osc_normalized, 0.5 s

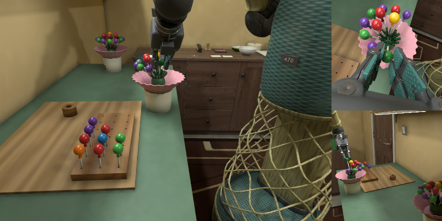R 595 -176 216, -23 -63 -74, -92 38 -4, 20. Camera 917 392 380, -46 -76 -46, -86 51 2

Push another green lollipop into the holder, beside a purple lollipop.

[-0.019, -0.028, -0.049, 0.000, 0.000, 0.000, 0.79]
